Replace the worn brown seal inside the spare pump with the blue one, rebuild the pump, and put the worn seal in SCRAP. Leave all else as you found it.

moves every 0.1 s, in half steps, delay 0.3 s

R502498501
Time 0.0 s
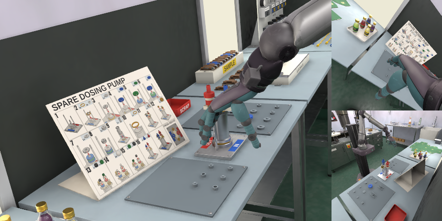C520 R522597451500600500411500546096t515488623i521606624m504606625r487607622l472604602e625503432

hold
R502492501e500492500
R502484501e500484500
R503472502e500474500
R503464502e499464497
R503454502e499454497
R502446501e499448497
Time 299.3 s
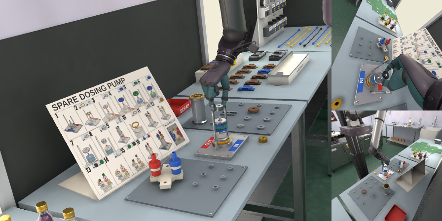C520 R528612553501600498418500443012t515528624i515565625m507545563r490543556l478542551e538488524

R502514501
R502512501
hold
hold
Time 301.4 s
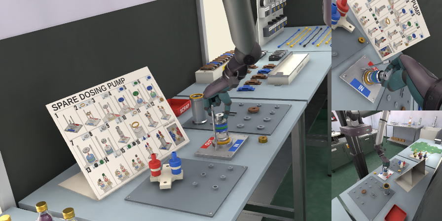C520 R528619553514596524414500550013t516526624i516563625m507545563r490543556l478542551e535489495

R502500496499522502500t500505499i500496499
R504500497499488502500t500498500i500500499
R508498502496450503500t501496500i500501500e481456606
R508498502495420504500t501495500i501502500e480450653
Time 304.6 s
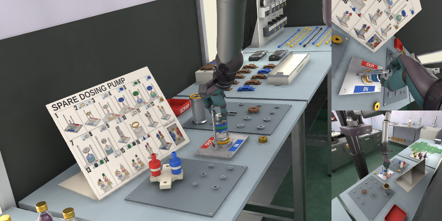C520 R528619553524595519438500579014t516527624i515566625m506545563r491542557l478541551e537495476

R501498494480396512500i500501500m500499503r499500502l501500502
R504498493474394511500i500502500m500499506l500500503
R503496495468394508500t499500500i500502500m500500506r499500504l500499503e524494652
R504496497466394504500t499502500i500499500m500500509r500500507l501499506e526506624
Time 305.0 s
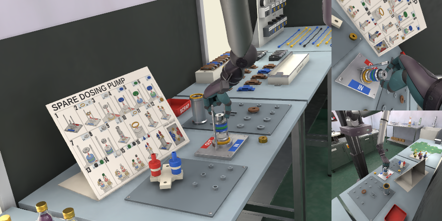C520 R529619554511596524408501540018t516523624i515567625m506545563r491541558l478540553e535487504

R505496498465390497500t499505500i500496500l501499505
R509498500468384492500t499500500e519530574
R511496501475404491500t500502500i500499500m500500501r500500501e509530542
R511498501483438493500t500506499i501497499m500500499r500500499l500500499e503526520
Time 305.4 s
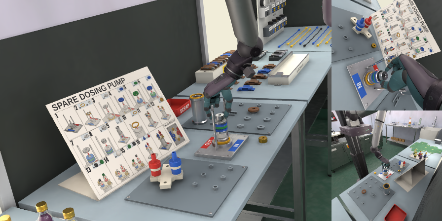C520 R527619553498599510402500483017t515524624i515568625m506544573r490540565l479539559e538488525

R511498497491474495500t501513497i501491497m500500497r500500497l500500497e501512507
R509498496498500499500t501515496i502487496l501500497e501500503
R506498494507536504500t501513497m500500497r500500497
R504498493516572509500m500500497r500500497l501501497
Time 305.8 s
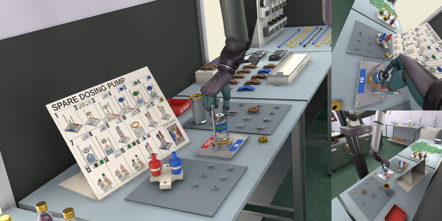C520 R528619553500600499417500445013t515527624i516566625m506544573r490540564l479539558e540491530

R503498490523596508500m500500497
R502498492527604505500t504512497m500500497r500500497l500500498
R500500491530604500500t504513497i501489497m500500497r500500497l500500498
R499500493530604496500e473502358
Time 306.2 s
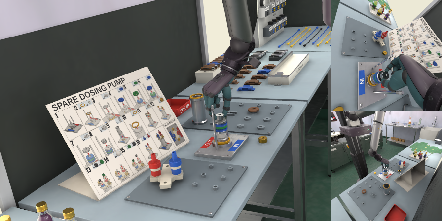C520 R528619553498600506404499471012t513527624i516564625m507544569r490540561l479540555e539488529

R498500495529604493500m500500497r500501498l500501498
R500500496523606492500e486522308
R501500498517610493500e502540287
R501500498512606495500t503515496m500501498r499501499l500501499
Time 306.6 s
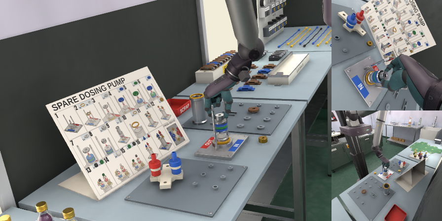C520 R528619553505598519402501521012t514526624i516564624m507544566r490540558l479540553e537486517

R499498497506582497500
R497498494503552499500
Rt501513497r500501499
hold
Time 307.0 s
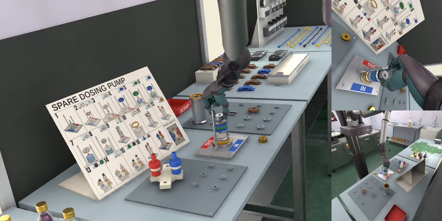C520 R529619553523595521434500575012t516528624i516564625m507545563r490542557l478541551e537494480

hold
hold
hold
R501500498499486502500t503508498i501492498
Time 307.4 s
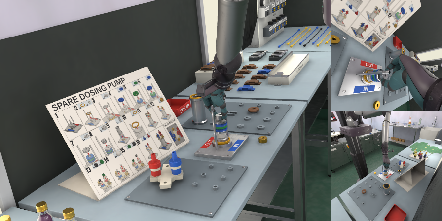C520 R528619553526595518443500582012t514528624i515565625m507545563r490542556l478542551e539498471

R503498499498470504500t500502500i500498500e480456578
R506498501495440504500t500498500i500501500
R507498499493416505500t500497500i501503500
R505498498486400508500e487456682
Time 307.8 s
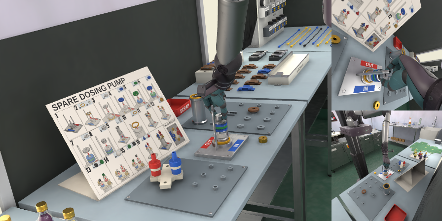C520 R528619553525595519440500580012t514528624i515565625m507545563r490542556l478542551e539498472

R503498495478394511500i500501500
R506498494472394510500t500498500i499501500m500499505r500498503l501498502
R506498494468394508500i499501500m500499507r500498506l501497503e521496657
R507496499466394504500t501502500i500499500m500499510r500498509l501498506e522508626
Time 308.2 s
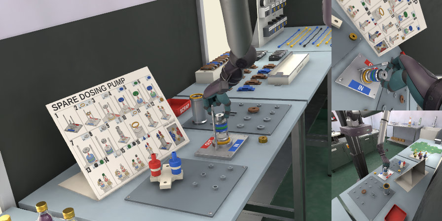C520 R528619554514596525412501547017t514525624i516568625m507545563r490542556l478542551e535489495

R509496500467390498500t501505500i500497500l500500507
R510498503468386492500t501501500r500500504l500500505e515534569
R512498502475406491500t500502500i500501500e511532547
R512498502484438491500t500506499i501497500l501500500e505522523
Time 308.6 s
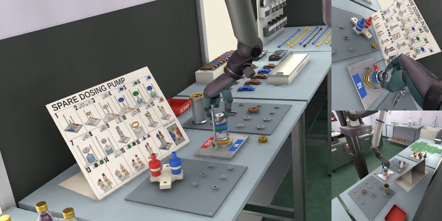C520 R527619553499599512401500490018t515523624i515568625m507543572r490540563l479539556e537488520

R510498499493474496500t500511498i501492498m500500497r500500497l500500498e503508511
R506498497498500499500t501515496i502487496l501500497e501500503
R505500496507536504500m500500497r500500497e500486496
R503500495516572509500i502486497m500500497r500500497l501501497
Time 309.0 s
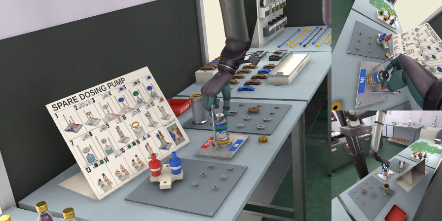C520 R528619553500600499417500445013t515527624i516566625m507543573r490540565l479539559e539492529

R502498492523598508500m500500497r500500497
R500498491528606504500t503514497i501488497m500500497r500500497l500500498
R501500494530608500500m500500497r500500497l500500498
R500500496530606496500
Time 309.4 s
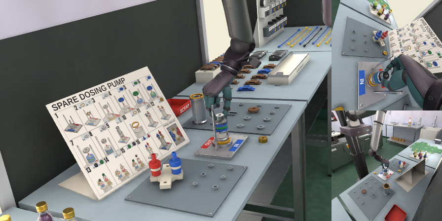C520 R528619553498600504406499465012t514527624i516564625m507544569r490540562l479540555e539490528

R500500496529606493500i501491497m500500497r500501498l500501498
R501500498524606490500e489516316
R502500501516606491500
R502500501510600494500m500501498r499501499l500501499
